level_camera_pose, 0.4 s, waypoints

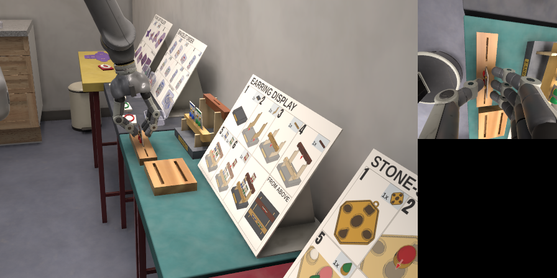R -190 464 1183, 18 98 6, 93 -19 30, 14, tips 0 -19 176, 30 17 178, 0 17 178, -30 18 178. Base. Camera 1338, 1 38 92, 100 -4 0
R453616546518598506593481530014t500500500i500500500m500500500r500500500 B500500500

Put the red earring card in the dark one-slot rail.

R452616546518598506593481530000t500508500i500493500m500492500r500492499
